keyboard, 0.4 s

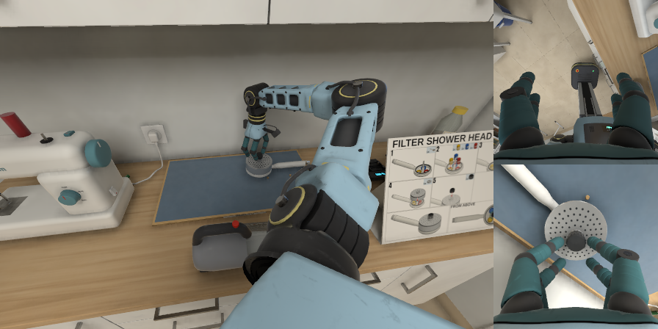R 34 443 601, 0 100 0, -58 0 -81, 32, tips 19 -24 131, 19 24 131, -19 24 131, -19 -24 131. L -484 102 -16, 0 100 0, 44 0 90, 112, tips 19 66 131, 19 -66 131, -19 -66 131, -19 66 131. Base. Head -64 40. Camera 532, 0 64 77, 100 0 0

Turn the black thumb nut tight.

R> s16 q50
